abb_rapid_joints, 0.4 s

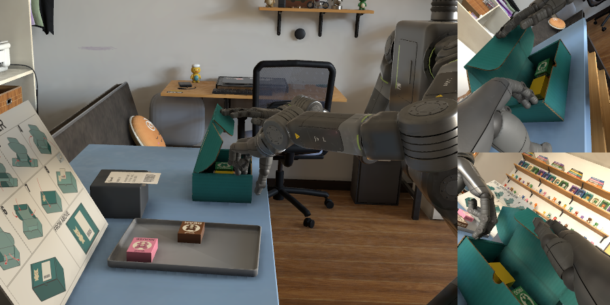R joints 9 22 -27 125 20 -40 4, 447 -55 966, 56 40 -72, 58 44 69, 30, tips 55 103 75, 27 143 96, 5 154 102, -17 146 97, -40 123 85. L joints 60 62 -75 112 90 -30 -22, 437 124 932, 15 -25 -96, -48 83 -29, 63, tips 15 -8 124, 23 -85 125, 6 -86 125, -10 -40 66, -21 -39 60. Torso joints 325. Base. Camera 456 1342 1341, 2 -96 -27, -100 -3 3
T_ROB_R: MoveAbsJ [8.9,22.1,-27.5,125.4,20.0,-39.6,4.2], vmax, fine, tool0;
T_ROB_R: g_MoveTo 30.0;
T_ROB_R: Set_thumb [55.2,103.5,74.8];
T_ROB_R: Set_index [27.1,143.4,96.3];
T_ROB_R: Set_middle [4.6,153.6,101.6];
T_ROB_R: Set_ring [-17.0,145.6,97.0];
T_ROB_R: Set_little [-39.7,123.3,84.7];
T_ROB_L: MoveAbsJ [59.7,62.3,-75.1,112.2,90.2,-30.2,-22.2], vmax, fine, tool0;
T_ROB_L: g_MoveTo 62.6;
T_ROB_L: Set_thumb [15.1,-8.1,124.3];
T_ROB_L: Set_index [23.3,-85.2,124.9];
T_ROB_L: Set_middle [6.2,-86.3,125.4];
T_ROB_L: Set_ring [-10.1,-40.1,66.1];
T_ROB_L: Set_little [-21.4,-39.2,59.7];
Set_torso [324.9];
Set_base [0.0,0.0,0.0];

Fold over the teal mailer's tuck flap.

T_ROB_R: MoveAbsJ [10.8,22.4,-26.9,130.0,20.5,-48.1,6.9], vmax, fine, tool0;
T_ROB_R: Set_thumb [55.3,103.4,74.8];
T_ROB_R: Set_middle [4.4,153.0,102.4];
T_ROB_R: Set_ring [-18.7,144.4,95.9];
T_ROB_R: Set_little [-39.9,120.1,88.1];
T_ROB_L: MoveAbsJ [59.7,62.0,-75.4,112.0,90.0,-30.8,-22.0], vmax, fine, tool0;
T_ROB_L: g_MoveTo 60.6;
T_ROB_L: Set_thumb [15.5,-7.7,124.2];
T_ROB_L: Set_index [24.2,-84.3,125.1];
T_ROB_L: Set_middle [6.9,-83.2,125.3];
T_ROB_L: Set_ring [-10.1,-40.4,65.7];
T_ROB_L: Set_little [-21.1,-39.2,59.8];
